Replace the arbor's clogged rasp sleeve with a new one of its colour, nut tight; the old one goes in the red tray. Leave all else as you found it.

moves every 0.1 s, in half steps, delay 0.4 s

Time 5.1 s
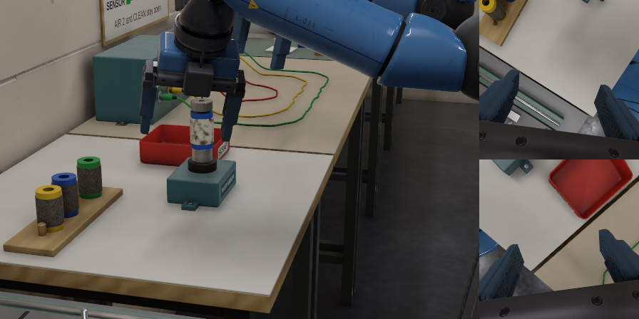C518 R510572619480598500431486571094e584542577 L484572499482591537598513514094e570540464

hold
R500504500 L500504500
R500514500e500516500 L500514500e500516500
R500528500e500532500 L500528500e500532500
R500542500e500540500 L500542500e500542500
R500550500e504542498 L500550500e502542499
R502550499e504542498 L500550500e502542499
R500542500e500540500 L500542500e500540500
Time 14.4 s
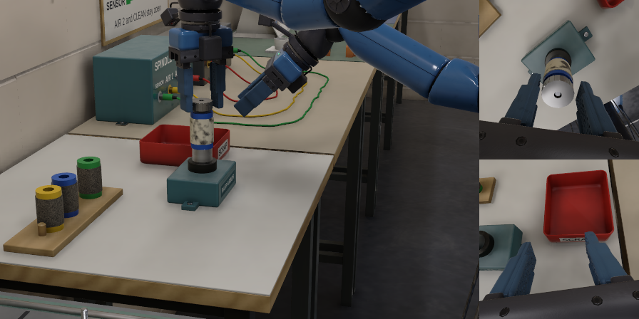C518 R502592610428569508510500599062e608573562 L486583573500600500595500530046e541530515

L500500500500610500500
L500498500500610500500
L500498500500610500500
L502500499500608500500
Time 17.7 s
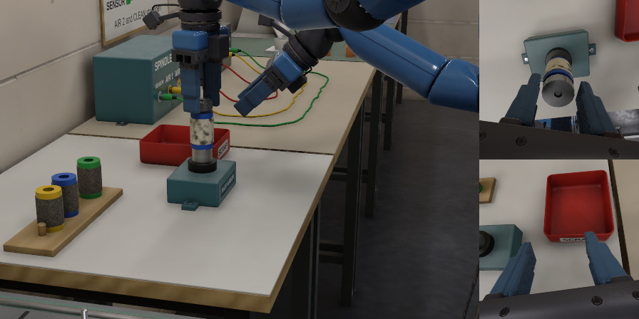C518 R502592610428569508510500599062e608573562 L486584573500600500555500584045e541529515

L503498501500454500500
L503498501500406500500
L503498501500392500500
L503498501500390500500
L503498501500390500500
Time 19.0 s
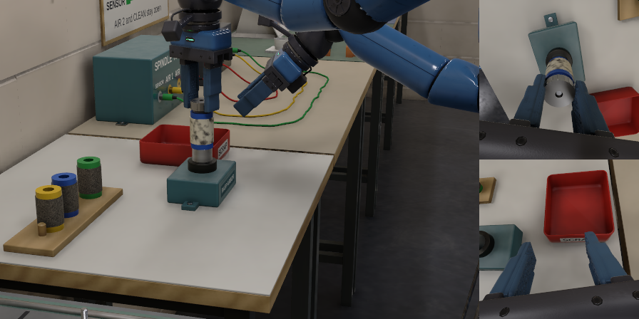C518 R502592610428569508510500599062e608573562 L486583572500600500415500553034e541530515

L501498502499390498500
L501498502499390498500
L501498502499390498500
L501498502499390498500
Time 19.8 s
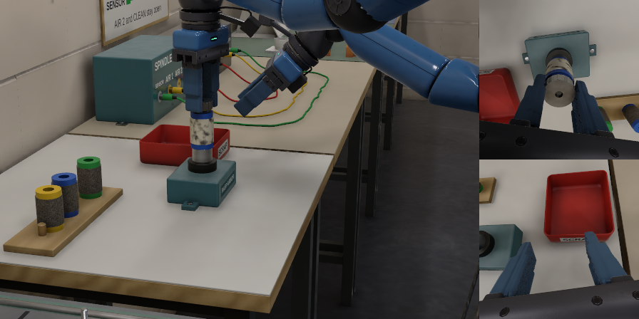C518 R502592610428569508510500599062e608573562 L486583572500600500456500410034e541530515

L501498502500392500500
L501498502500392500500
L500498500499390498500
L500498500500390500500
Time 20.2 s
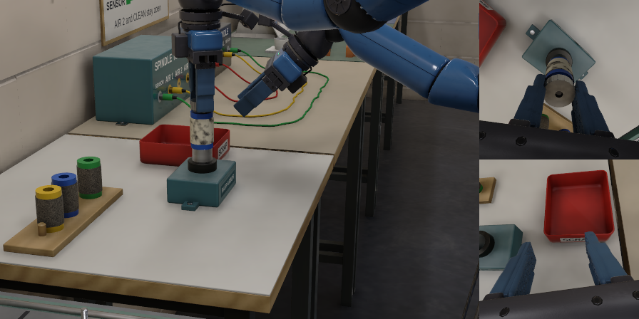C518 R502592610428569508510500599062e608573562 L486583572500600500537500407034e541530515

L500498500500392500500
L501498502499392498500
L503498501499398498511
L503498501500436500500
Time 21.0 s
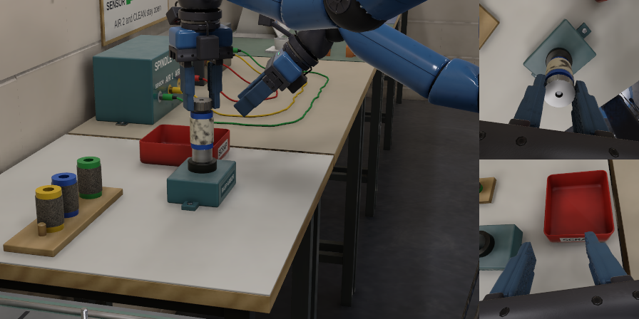C518 R502592610428569508510500599062e608573562 L486583573500600500587500549034e541530515

L499500498502588499500
L500500500502606499500
L500500500500608500500
L500500500500608500500
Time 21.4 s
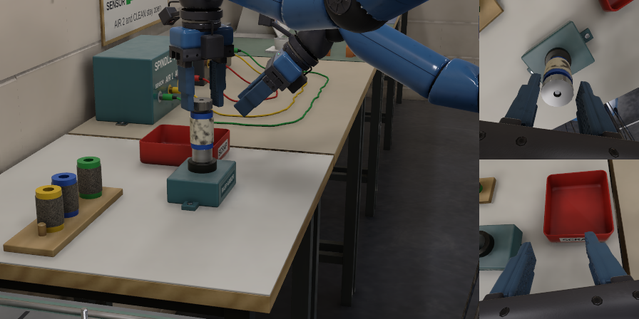C518 R502592610428569508510500599062e608573562 L486583573500600500586500550045e541530515

L500498500500610500500
L500498500500610500500
L500498500500610500500
L500500500500608500500
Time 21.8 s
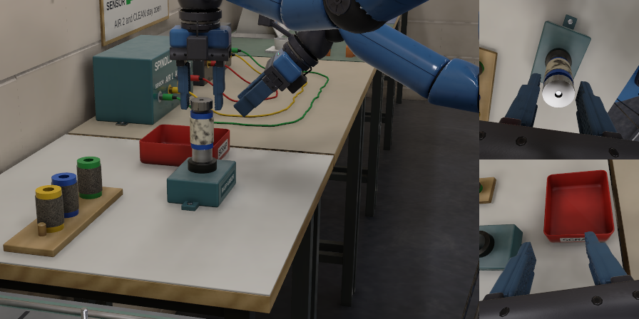C518 R502592610428569508510500599062e608573562 L486583573501600500595500469045e541530515

L502500499500608500500
L502500499502610499500
L500500500502610499500
L500498500501608502500
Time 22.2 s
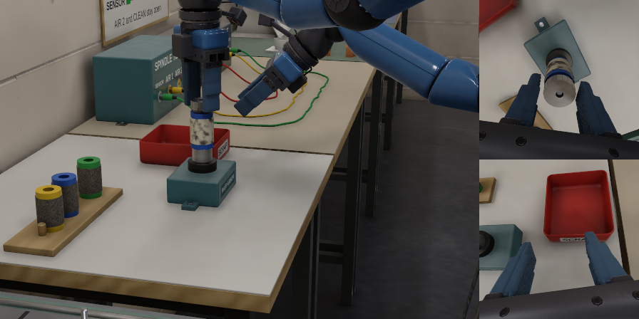C518 R502592610428569508510500599062e608573562 L486583573501600500550500413045e541529515

L500498500501610502500
L502500499500610500500
L500500500500608500500
L500500500500608500500
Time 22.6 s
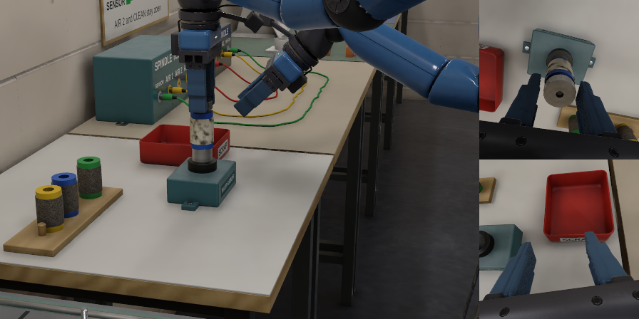C518 R502592610428569508510500599062e608573562 L486583573501600500470501405045e541529515

L500498500500608500500
L500498500500610500500
L500500500500610500500
L502500499500608500500
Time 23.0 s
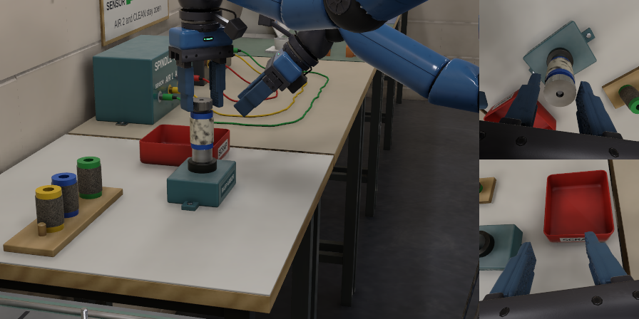C518 R502592610428569508510500599062e608573562 L486583573501600500409501458045e541530515

L502500499503608501500
L500500500503610501500
L500498500500610500500
L500498500500610500500
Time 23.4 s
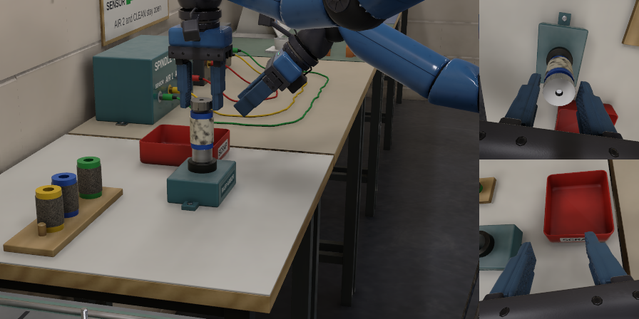C518 R502592610428569508510500599062e608573562 L486583573501600500408501540045e541529515

L500500500500608500500
L500500500501608502500
L500498500501602502500
L502500499500562500500
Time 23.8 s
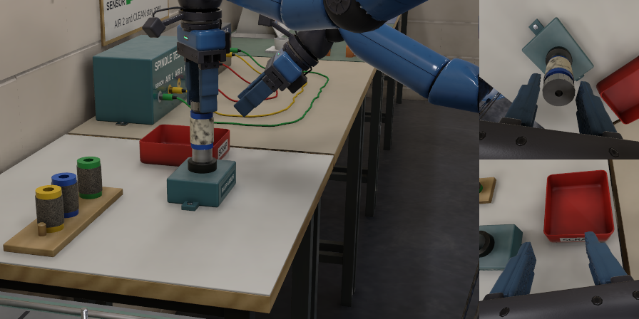C518 R502592610428569508510500599062e608573562 L486583573501600500468500595045e541529515

L500500500500522500500
hold
L500498500500500500478
hold
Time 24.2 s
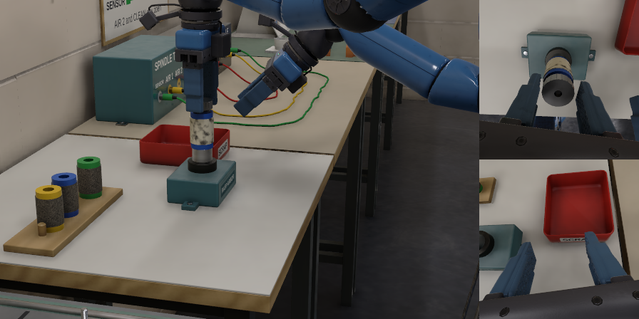C518 R502592610428569508510500599062e608573562 L486583573500600500546500589045e541530515

hold
hold
hold
hold
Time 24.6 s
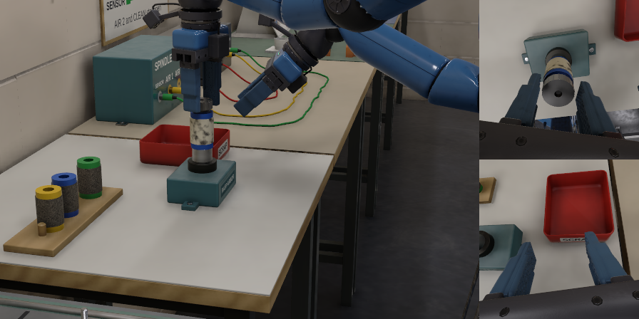C518 R502592610428569508510500599062e608573562 L486583573500600500555500584045e541530515

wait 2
L501500502502454499500
L501500502502406499500
L501500502500392500500
L501500502500392500500
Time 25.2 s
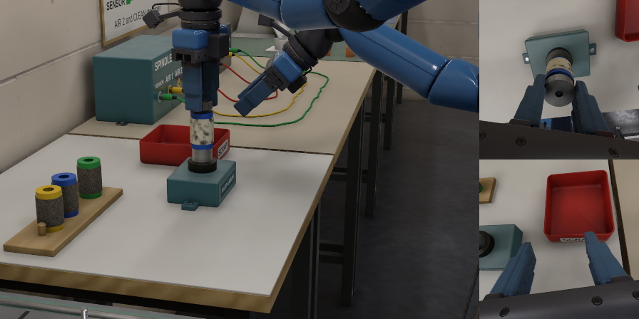C518 R502592610428569508510500599062e608573562 L486583572500600500555500584034e541530515

L501500502500390500500
L501500502500390500500
L501500502500390500500
L501500502500390500500
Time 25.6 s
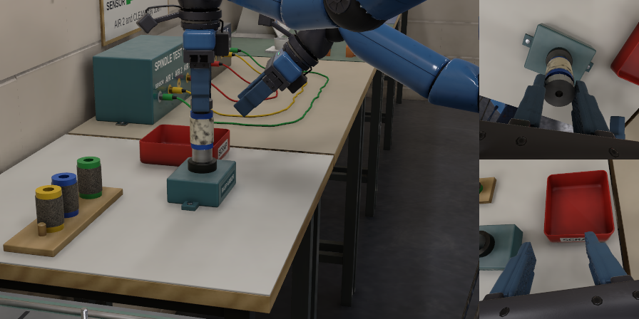C518 R502592610428569508510500599062e608573562 L486583572500600500492500600034e541529515

L501500502500392500500
L501500502500392500500
L501500502499390498500
L501500502499390498500
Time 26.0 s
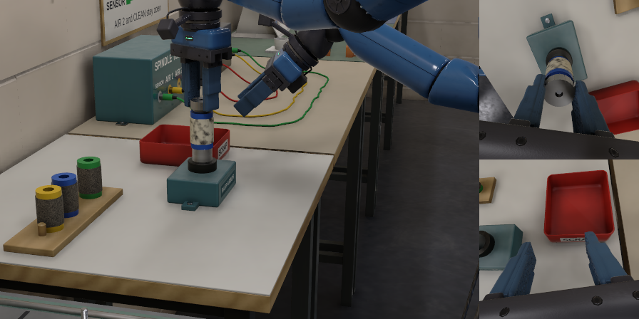C518 R502592610428569508510500599062e608573562 L486583572500600500415500552034e541530515

L501500502500390500500
L501500502500390500500
L501500502500392500500
L501500502500392500500
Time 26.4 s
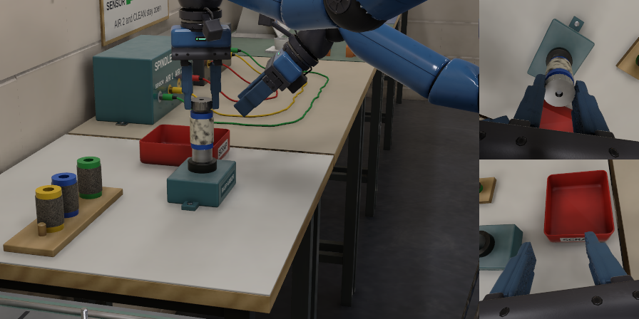C518 R502592610428569508510500599062e608573562 L486583572500600500402500482034e541530515

L501500502500390500500
L501500502500390500500
L501500502500392500500
L501500502500390500500
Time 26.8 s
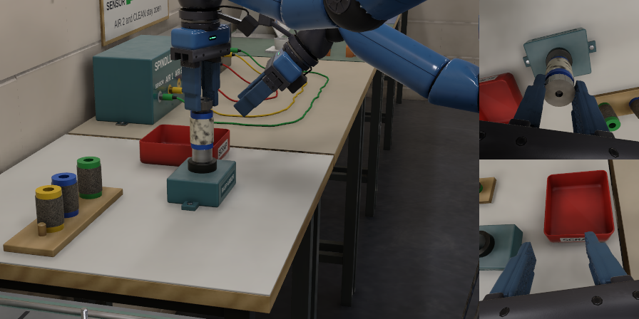C518 R502592610428569508510500599062e608573562 L486583572500600500456500410034e541529515

L501500502500390500500
L501500502500392500500
L501500502500392500500
L501500502499390498500
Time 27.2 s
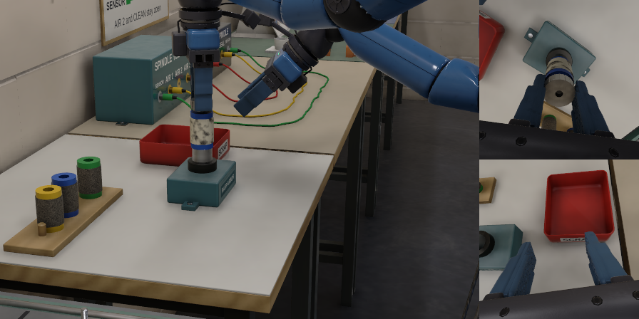C518 R502592610428569508510500599062e608573562 L486583572500600500527500404034e541530515

L501500502499390498500
L501500502500390500500
L501500502500392500500
L501500502499398498511
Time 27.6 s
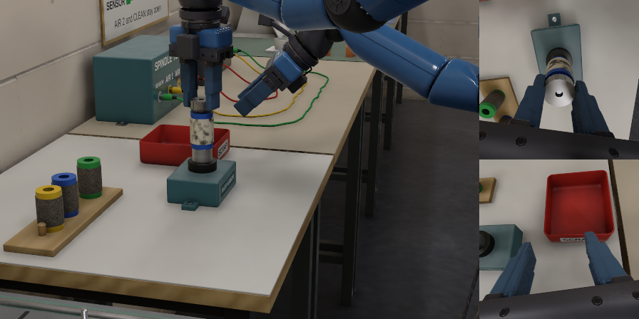C518 R502592610428569508510500599062e608573562 L486583572500600500589500455034e541530515

L501500502500436500500
L501500502500478500500
hold
L499498498500508500500
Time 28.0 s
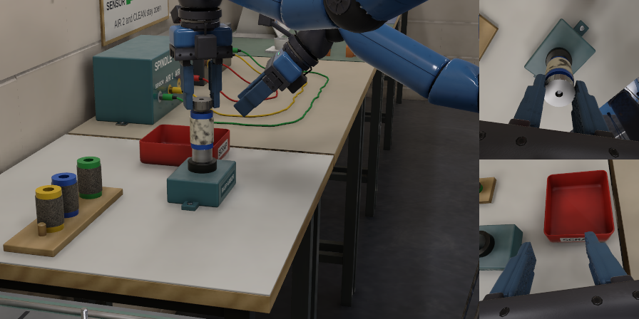C518 R502592610428569508510500599062e608573562 L486583572500600500590500544034e541529515

L501498497500548500500
L501500497500588500500
L500500500500606500500
L500500500500608500500
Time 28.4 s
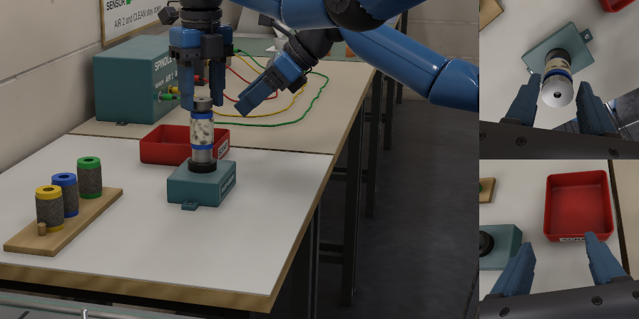C518 R502592610428569508510500599062e608573562 L486583573500600500585500552045e541529515

L500498500500608500500
L500500500500610500500
L500500500502610499500
L502500499502608499500
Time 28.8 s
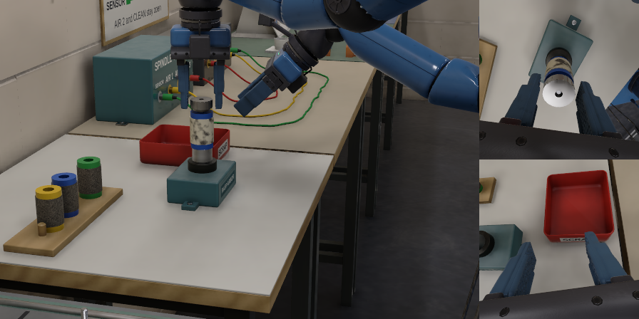C518 R502592610428569508510500599062e608573562 L486583573500600500599500489045e541530515

L502498499500608500500
L500498500500610500500
L500500500500610500500
L500500500500608500500
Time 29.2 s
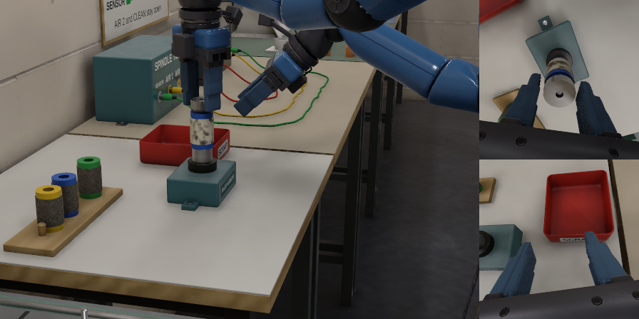C518 R502592610428569508510500599062e608573562 L486583573501600501550500414045e541530515

L500500500500608500500
L500498500501610502500
L502498499500610500500
L502500499500610500500
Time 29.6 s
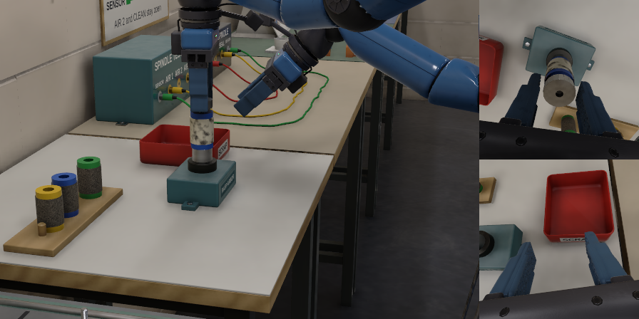C518 R502592610428569508510500599062e608573562 L486583573501600500470500405045e541529515

L500500500502608499500
L500500500500608500500
L500498500501608502500
L500498500500610500500
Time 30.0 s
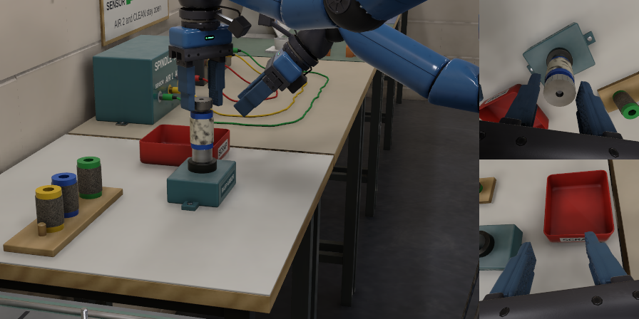C518 R502592610428569508510500599062e608573562 L486583573501600500414500449045e541530515

L500500500500610500500
L500500500500608500500
L500500500500608500500
L500498500502610499500
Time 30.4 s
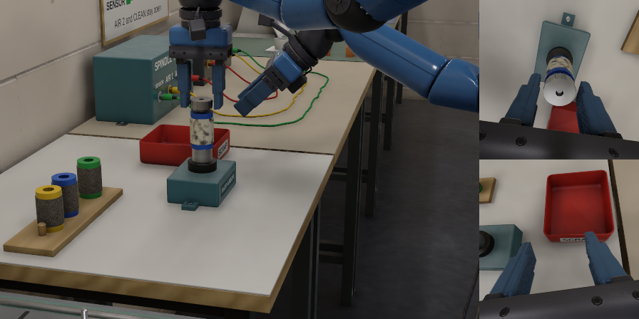C518 R502592610428569508510500599062e608573562 L486583573500600500404500529045e541530515

L502500499502610499500
L502500499501608502500
L500500500501608502500
L500498500500602500500
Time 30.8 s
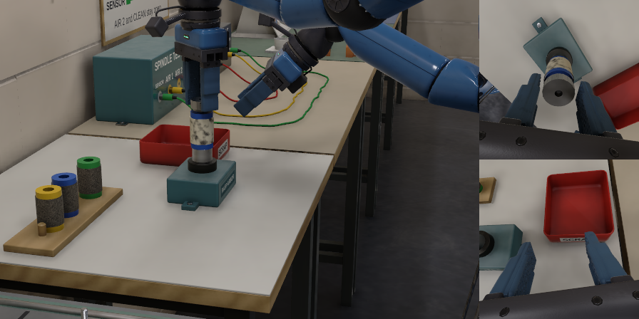C518 R502592610428569508510500599062e608573562 L486583573501600500458500591045e541529515

L500498500500562500500
L500500500500522500500
hold
L500498500500500500478
